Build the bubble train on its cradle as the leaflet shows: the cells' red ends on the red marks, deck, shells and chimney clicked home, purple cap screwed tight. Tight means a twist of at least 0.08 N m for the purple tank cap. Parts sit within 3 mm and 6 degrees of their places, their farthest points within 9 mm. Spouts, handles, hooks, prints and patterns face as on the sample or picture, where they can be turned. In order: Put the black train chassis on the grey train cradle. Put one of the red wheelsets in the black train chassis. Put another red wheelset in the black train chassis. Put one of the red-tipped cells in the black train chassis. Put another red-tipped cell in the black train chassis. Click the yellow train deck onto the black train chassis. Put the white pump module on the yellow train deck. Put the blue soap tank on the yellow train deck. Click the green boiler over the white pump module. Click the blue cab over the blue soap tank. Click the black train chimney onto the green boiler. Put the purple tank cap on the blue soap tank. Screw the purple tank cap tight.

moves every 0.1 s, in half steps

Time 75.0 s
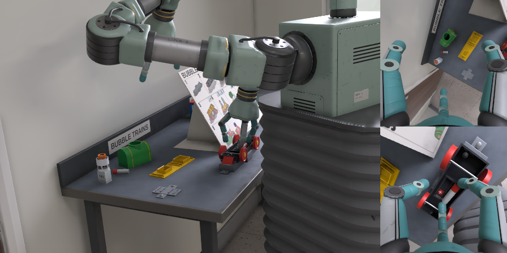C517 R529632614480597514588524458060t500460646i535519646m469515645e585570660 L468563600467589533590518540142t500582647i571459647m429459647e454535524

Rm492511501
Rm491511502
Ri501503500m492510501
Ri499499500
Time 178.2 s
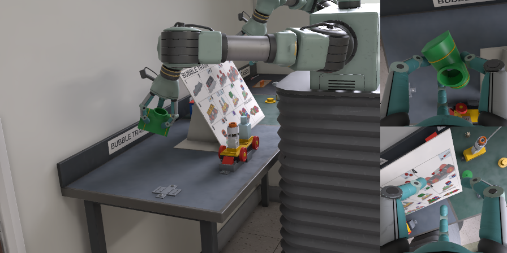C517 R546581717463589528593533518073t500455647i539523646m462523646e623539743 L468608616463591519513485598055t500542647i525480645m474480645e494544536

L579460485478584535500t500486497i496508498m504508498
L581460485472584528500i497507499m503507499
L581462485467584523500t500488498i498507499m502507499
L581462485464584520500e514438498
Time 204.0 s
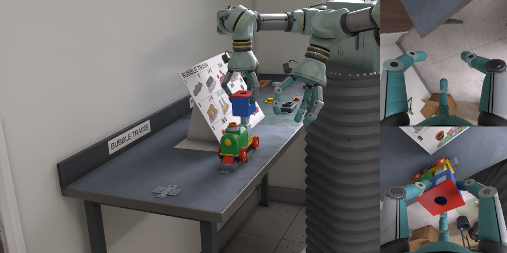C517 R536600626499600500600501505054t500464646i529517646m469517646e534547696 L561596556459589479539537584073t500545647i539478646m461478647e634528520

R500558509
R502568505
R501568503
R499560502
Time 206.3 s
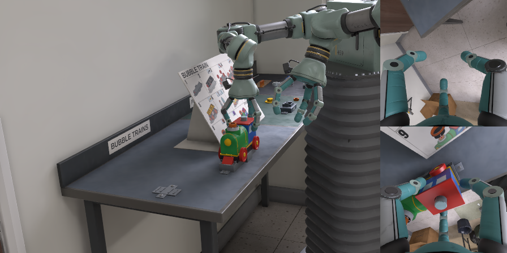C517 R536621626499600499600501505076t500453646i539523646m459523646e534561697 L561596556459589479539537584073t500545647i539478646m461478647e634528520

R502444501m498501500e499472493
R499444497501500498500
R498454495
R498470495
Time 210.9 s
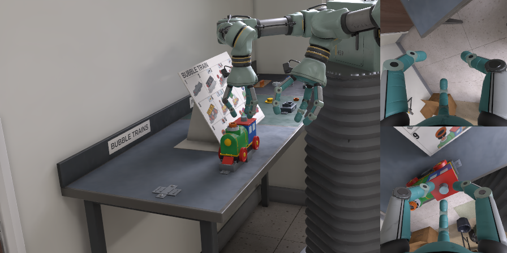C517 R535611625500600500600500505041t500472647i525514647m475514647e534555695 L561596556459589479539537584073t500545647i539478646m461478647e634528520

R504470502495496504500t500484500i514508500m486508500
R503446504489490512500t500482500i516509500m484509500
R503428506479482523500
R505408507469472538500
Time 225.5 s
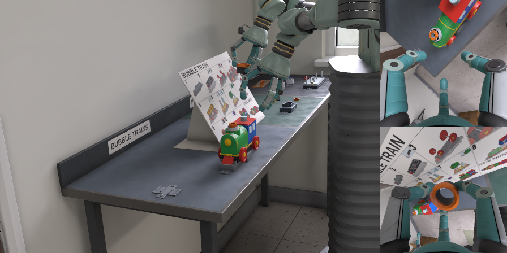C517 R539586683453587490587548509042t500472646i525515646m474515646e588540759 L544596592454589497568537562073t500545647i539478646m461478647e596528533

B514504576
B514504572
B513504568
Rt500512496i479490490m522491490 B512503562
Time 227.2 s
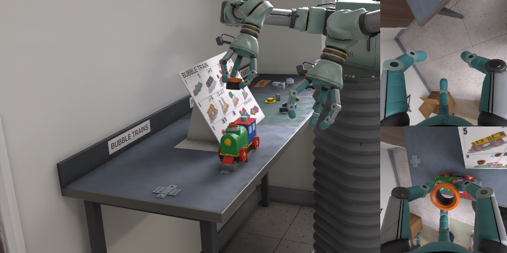C517 R528586625461587472576548543042t500472646i525515646m475516646e539540711 L569596544460589478537538585073t500545647i539478646m461478647e643528510

hold
hold
hold
R501502494
R502508480
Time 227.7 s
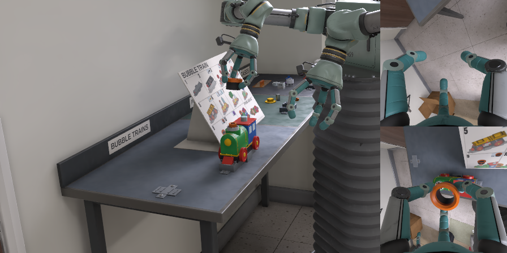C517 R528586625461587472576548543042t500472646i525515646m475516646e539540711 L569596544460589478537537585073t500545647i539478646m461478647e643528510

R502520463504498497500
R501530444507496495500
R503540424511494492500
R502546410512494491500
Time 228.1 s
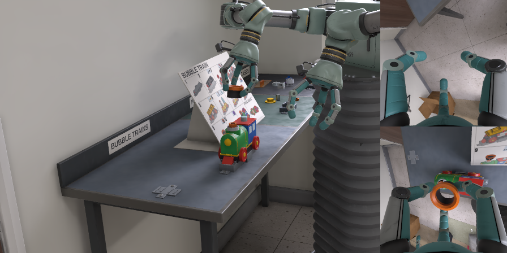C517 R527592616464590475577544547042t500472646i525515646m475516646e538542702 L569596544460589478537537585073t500545647i539478646m461478647e643528510

R502546410512494491500
R502542419511496492500
R503532437
R504522456504498497500
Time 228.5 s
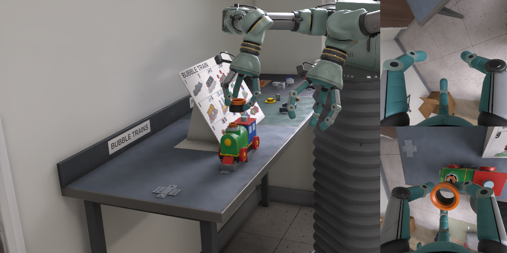C517 R528598604468592479577538551042t500472646i525515646m475516646e538545686 L569596544460589479537537585073t500545647i539478646m461478647e643528510

R505512475
hold
hold
R502498501
hold
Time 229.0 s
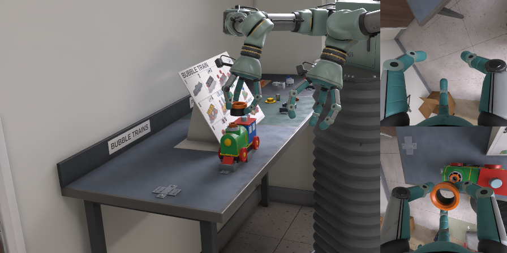C517 R528600600469593479577538551042t500472646i525515646m475516646e539546683 L569596544460589479537537585073t500545647i539478646m461478647e643528510

hold
R496504507501500498500
R489512512503502495500
R479524521506502494500
R473534524507502492500
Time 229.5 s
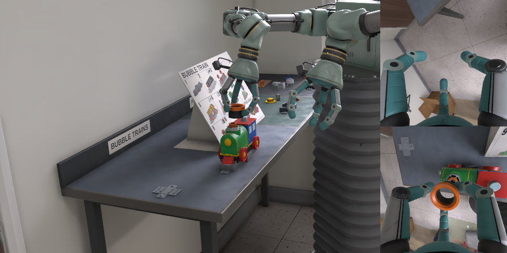C517 R526602602470594481578535551042t500472646i525515646m475516646e539547683 L569596544460589479537537585073t500545647i539478646m461478647e643528510

R478540520506502494500
R488540514
R496534507
R500526504
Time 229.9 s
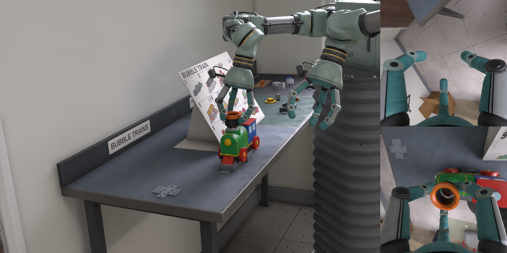C517 R524608604473595483579532552042t500472646i525515646m475516646e538551684 L569596544460589479537537585073t500545647i539478646m461478647e643528510

R501520503
R503518504
Ri477492490m522490490
hold
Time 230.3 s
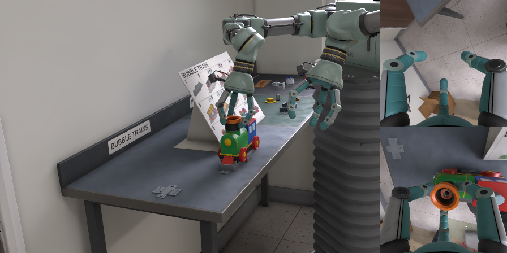C517 R524612604473595483579532552042t500472646i525516646m474516646e538553684 L569596544460589479537537585073t500545647i539478646m461478647e643528510

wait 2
R501500503t500506498i488495496m512495496
Rt500501500i500499500m501500500
Rt500499500i501501500m499501500
R501498503t500497500i502501500m498501500
R501496503t500496500i503502500m497502500
R501492503t500491500i507504500m493504500
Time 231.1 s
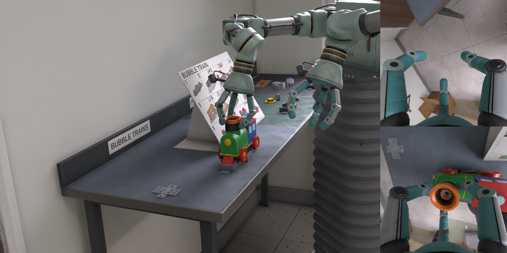C517 R523612604473595484580532552050t500468646i529517646m471517646e538553684 L569596544460589479537537585073t500545647i539478646m461478647e643528510

R502478501t500486500i512506500m489506500
R502464501502500496500
R501454503512500482500t500493500
R501452503523500462500
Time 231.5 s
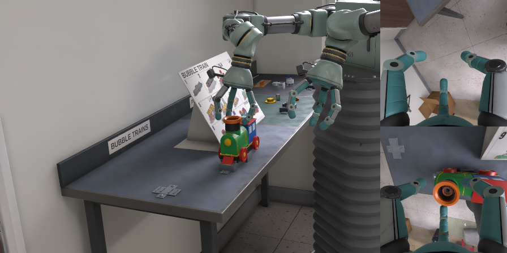C517 R523607604477596487581526553074t500455646i539523646m461523646e538550683 L569596544460589478537537585073t500545647i539478646m461478647e643528510

R503458504527500455500
R504468502524500456500
R504478500516500470500
R504488502
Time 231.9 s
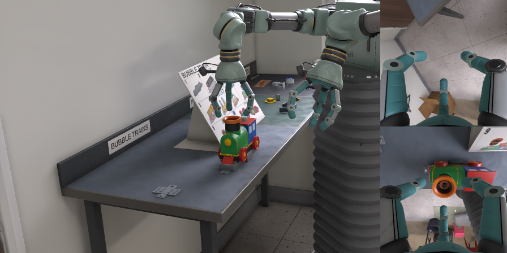C517 R524603604498600499584502554075t500455646i539523646m461523646e541544675 L569596544460589479537537585073t500545647i539478646m461478647e643528510

hold
hold
hold
hold
Rt500504500i497498500m503498500
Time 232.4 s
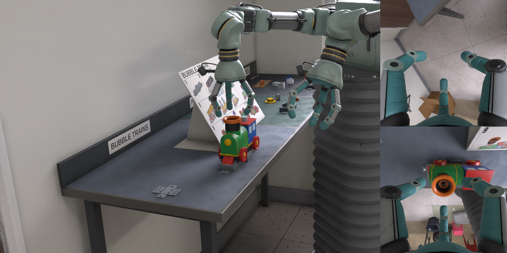C517 R524603605500600500584500554075t500455646i539523646m461523646e541543673 L569596544460589478537537585073t500545647i539478646m461478647e643528510

Rt500512500i490494500m510494500
hold
Rt500511500i490494500m510494500
Rt500511500i490494500m510494500
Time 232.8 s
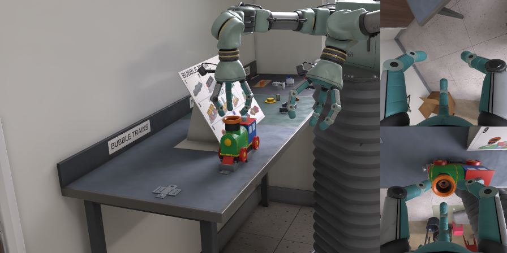C517 R524603604500600500584500554052t500467646i530517646m470517646e541543673 L569596544460589479537537585073t500545647i539478646m461478647e643528510

Rt500511500i490494500m510494500
Rt500511500i490494500m510494500
Rt500511500i490494500m510494500
Rt500503499i495497498m505497498
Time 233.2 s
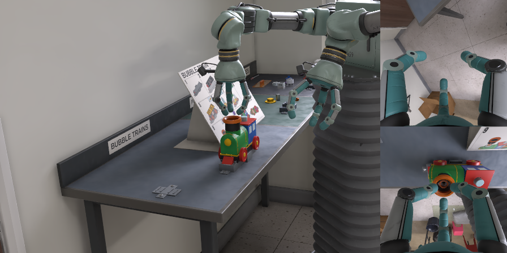C517 R524603604500600500584500554025t500481646i519511647m482511647e541543673 L569596544460589479537537585073t500545647i539478646m461478647e643528510

Rt500515493i480489489m520489489
Rt500502500i497499500m503499500
Rt500512495i486492492m515492492
Rt500495504i506503505m494503505
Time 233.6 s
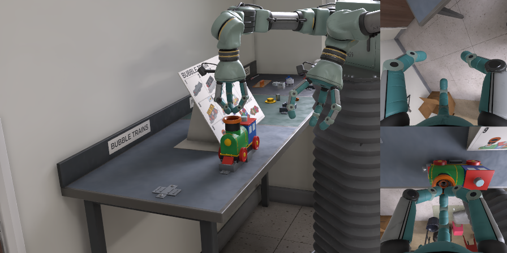C517 R524603604500600500584500554003t500489644i508505643m493505643e541543673 L569596544460589479537537585073t500545647i539478646m461478647e643528510

Rt500505498i494496497m506496497
Rt500508496i488494493m511493493
Rt500496502i505503503m495503503
hold
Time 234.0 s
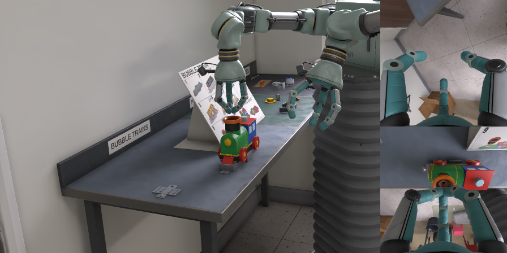C517 R524603604500600500584500554000t500491643i506503642m494503642e541543673 L569596544460589479537537585073t500545647i539478646m461478647e643528510

hold
hold
hold
hold
R503508504
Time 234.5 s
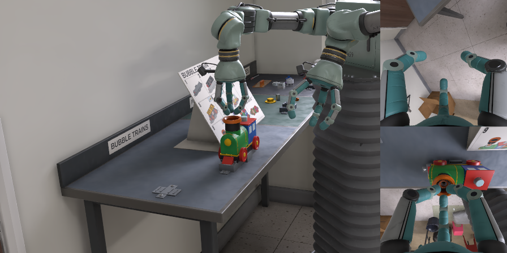C517 R524603604500600500584500554013t500485646i513507646m488507646e541543673 L569596544460589479537537585073t500545647i539478646m461478647e643528510

R503520504
R503530504
R501532503
R503532504
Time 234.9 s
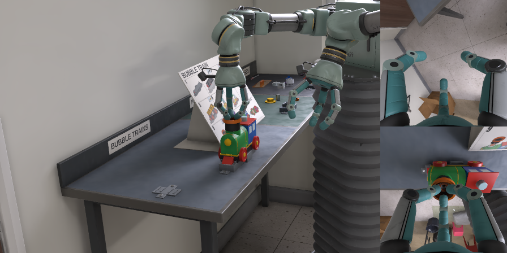C517 R524607604500600500584500554012t500486646i512507646m488507646e541546673 L569596544460589479537537585073t500545647i539478646m461478647e643528510

R503532504
R503534504
R501538503i503502502m496502502
R501536503t500496502i505503503m494503503
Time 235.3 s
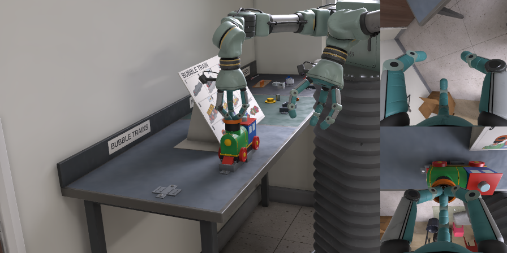C517 R525609604499600500584501554002t500490644i507504644m493505644e541548673 L569596544459589478537538585073t500545647i539478646m461478647e643528510

Rt500494503i508505504m492504504
Rt500492504i509505505m490505505
Rt500491504i511506505m488506505
Rt500490504i512507506m487507506
Rt500489505i513508507m486508507
R500526504t500493504i509505505m490505505
R500518504t500501500i499499500m500499500
R502508505t500507497i491495495m508495496
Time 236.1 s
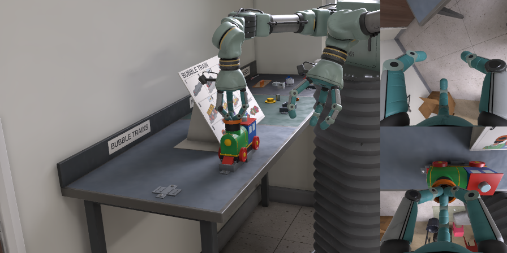C517 R524609604500600500584501554001t500490645i507504644m493504644e541548673 L569596544460589478537538585073t500545647i539478646m461478647e642528510

R502488505t500508496i490494494m509494495
R503466504t500505497i493496496m506496496
R503454504t500495502i506503503m494504503
R505452503m495504503
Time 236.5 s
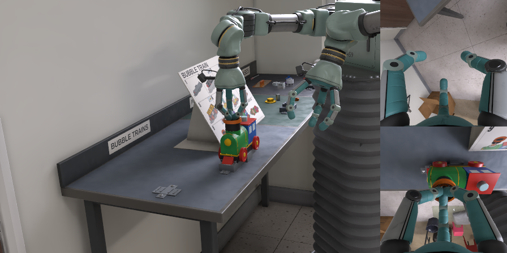C517 R524606604500600500584500554000t500491644i507503644m493503644e541546673 L568596544460589479537537585073t500545647i539478646m461478647e643528510

R504466505
hold
hold
hold
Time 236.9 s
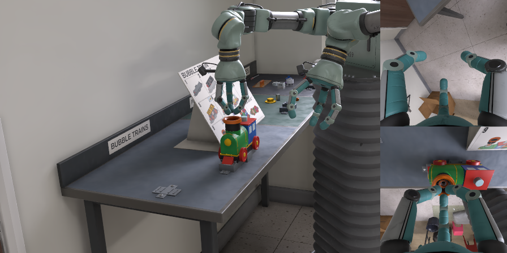C517 R524603605500600500584500554009t500487646i511506646m489507646e541543673 L569596544460589478537537585073t500545647i539478646m461478647e643528510

hold
hold
R503484504t500495500i504503500m495502500
R502468505499500502500t500487500i512507500m488507500
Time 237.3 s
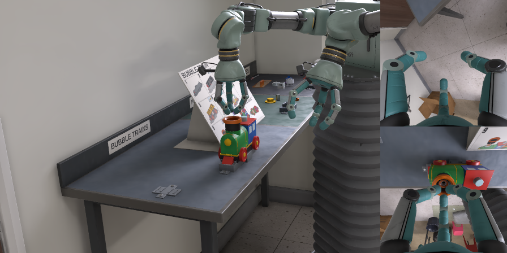C517 R524602605500600500584500554014t500484646i513507646m487508646e541543673 L569596544460589479537537585073t500545647i539478646m461478647e643528510

R498444515493502508500t500480500i517511500m482510500
R493424530487504516500
R484408558476506530500e485468606
R478400586466510545500i504502500
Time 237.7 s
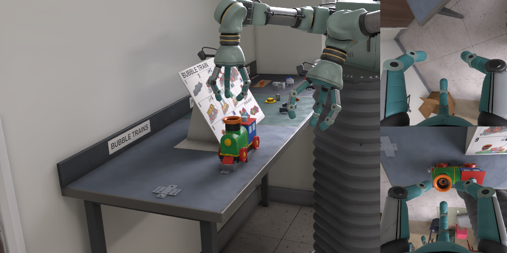C517 R522591609490599493584513552050t500466646i528517646m471517646e540537681 L569596544460589479537537585073t500545647i539478646m461478647e643528510

R468404615460516556500
R465412634460522556500
R463424646470528543500
R463436651480532528500
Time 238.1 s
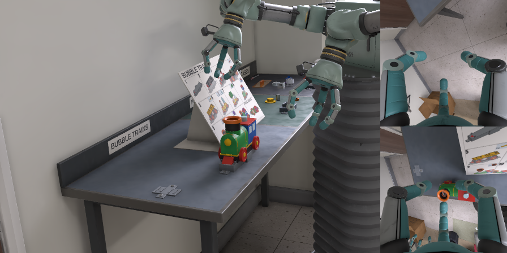C517 R515577629461589477582545536052t500466646i529517646m471517646e540535709 L569596545460589478537538585073t500545647i539478646m461478647e643528510

R462446655489536512500
R463454658494540503500
R467464662496542498500
R471468664499544497500
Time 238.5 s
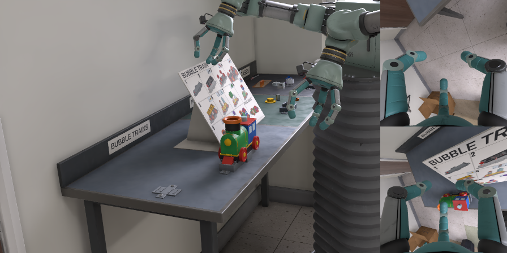C517 R509570654454587482586549516052t500466646i529517646m471517646e545533730 L569596544460589479537537585073t500545647i539478646m461478647e643528510

R474476666499544497500
R478480668498544499500
R482486668498544499500
R488490671498544499500
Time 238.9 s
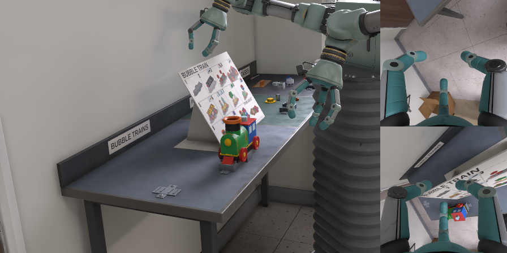C517 R505567681452587493588548494052t500466646i529517646m471517646e554533748 L569596545460589478537537585073t500545647i539478646m461478647e643528510

R493496670498544499500
R498500670498542499500
R503506668498542499500
R507508669497544501500
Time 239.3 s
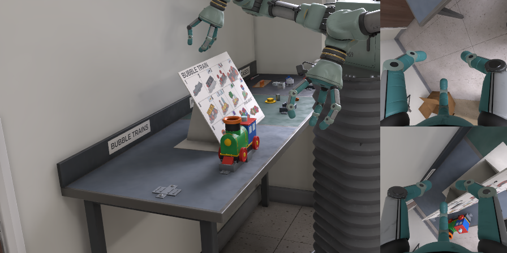C517 R504568708452588503584547474052t500466646i529517646m471517646e565536763 L569596545460589478537538585073t500545647i539478646m461478647e643528510

R513514667499544502500
R517518667499544502500
R523522666499544502500
R526528665499544502500
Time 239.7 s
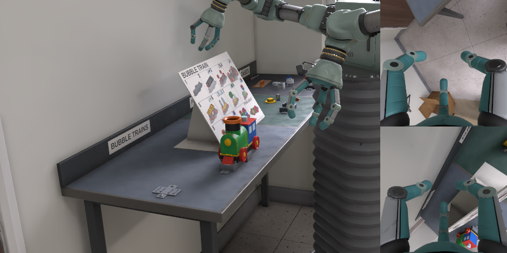C517 R507571734453587513575547454052t500466646i529517646m471517646e578543774 L569596545460589478537538585073t500545647i539478646m461478647e643528510

R531534663499544502500
R535540661498544504500
R538546658498542504500
R542550656497542505500
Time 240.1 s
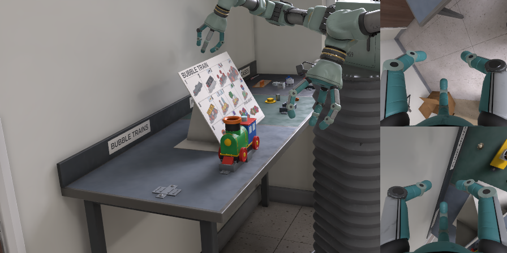C517 R512578760456587522562547437052t500466646i529517646m471517646e591550782 L568596545460589478537538585073t500545647i539478646m461478647e643528510

R547558651497542505500
R550564646497542505500e581544527
R551574640497542505500e578544520
R551584635495540502500e571542516
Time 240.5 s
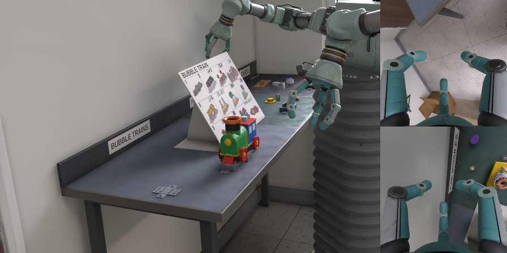C517 R519589784460586530544547424052t500466646i529517646m471517646e605557787 L569596545460589478537538585073t500545647i539478646m461478647e643528510

R549594626489536494500e556536510
R547606617484530484500
R542618601479524477500
R537626587474518472500
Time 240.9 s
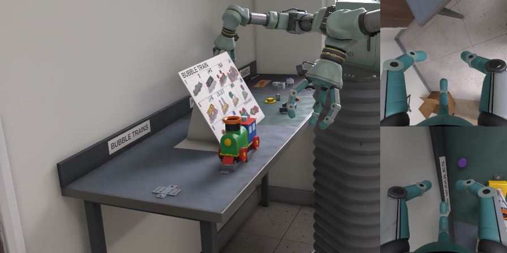C517 R526606802472592528535536414052t500466646i529517646m471517646e612562789 L569596545460589478537538585073t500545647i539478646m461478647e642528510

R529622564477514476500
R521608544480510482500
R512584523488504489500
R510562510494502494500e486506497
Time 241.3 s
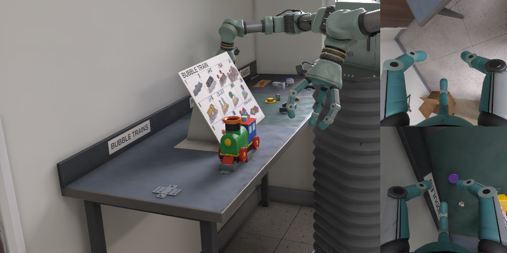C517 R529623809483597519534524409052t500466646i529517646m471517646e609562788 L568596545460589478537538585073t500545647i539478646m461478647e642528510

R505536503e490510497
R504516500e494506499
hold
hold
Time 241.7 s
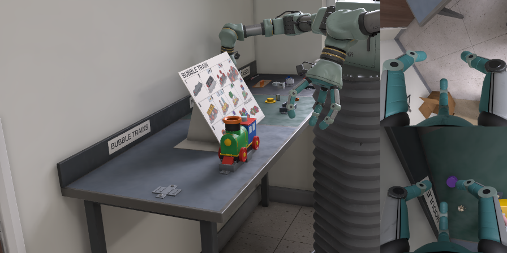C517 R530627809484597518534523409052t500466646i529517646m471517646e609563788 L568596545460589478537538585073t500545647i539478646m461478647e643528510

hold
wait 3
R503496495
hold
hold
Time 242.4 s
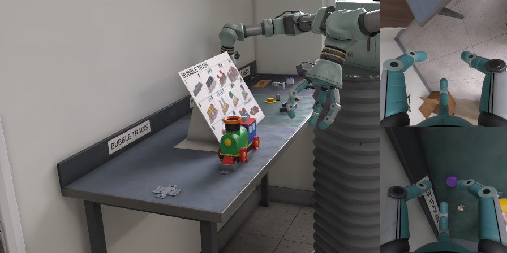C517 R529627809484597518534523409052t500466646i529517646m471517646e609563788 L568596545460589478537538585073t500545647i539478646m461478647e643528510

hold
hold
R504504497494500494500
R504514497488500489500
R506530497478500481500
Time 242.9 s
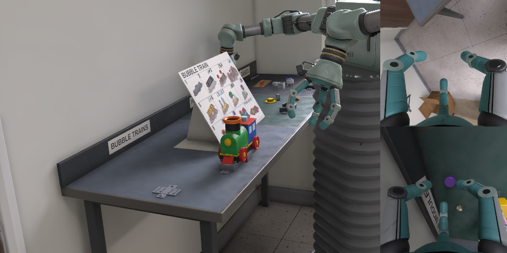C517 R530628808486598516534520408052t500466646i529517646m471517646e607562788 L569596545460589478537538585073t500545647i539478646m461478647e643528510

R506544497472500476500
R506552497473500478500
R503554499479500484500
R503546499
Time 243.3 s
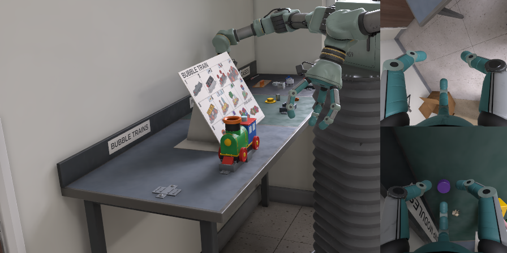C517 R531636807498600502536503407052t500466646i529517646m471517646e596558785 L568596545460589478537538585073t500545647i539478646m461478647e642528510

R503536499
R503520499
R503508499500500500500
hold
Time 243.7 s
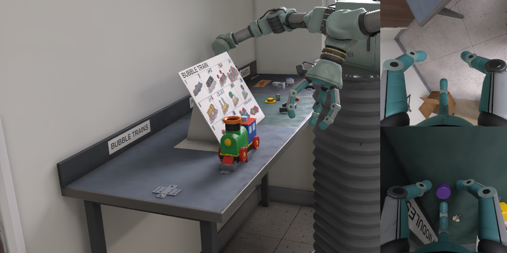C517 R531642808500600500535500406052t500466646i529517646m471517646e592557783 L569596545460589478537538585073t500545647i539478646m461478647e643528510

hold
hold
Rt500503500i497498500m503498500
R503498499t500511500i490494500m510494500
Rt500511500
